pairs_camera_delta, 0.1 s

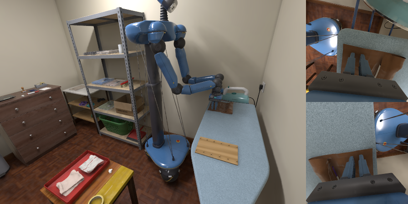R 532 51 1186, 8 91 41, -87 -14 48, 16. L 613 -14 1314, 8 91 40, 86 14 -49, 16. Base. Camera 1476, -8 -91 -41

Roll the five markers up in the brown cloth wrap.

R: position x=+0 y=+3 z=+2 | L: position x=+0 y=+3 z=+1 | base forward=+0 left=+0 turn_left=+0.0
